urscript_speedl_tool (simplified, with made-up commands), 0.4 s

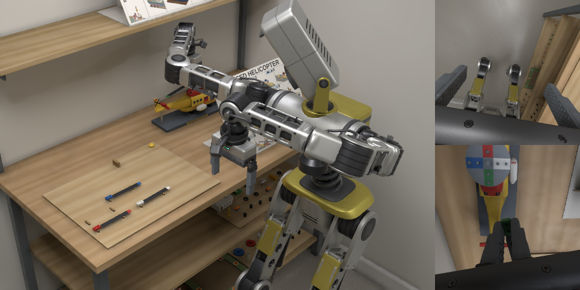R -100 1022 2056, 0 100 0, 83 -1 -56, 11. L 54 878 1215, 0 100 0, -71 0 70, 110. Base. Camera 1200, 1 54 84, 100 -2 0

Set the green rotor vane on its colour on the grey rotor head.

right: speedl(in_tool([0.130, -0.028, 0.021, 0.00, -0.01, 0.55]), a=5)
right: rq_move(255)
left: speedl(in_tool([0.000, 0.000, 0.000, 0.00, 0.00, 0.00]), a=5)
left: rq_move(0)
set_base([0.000, 0.000, 0.000])
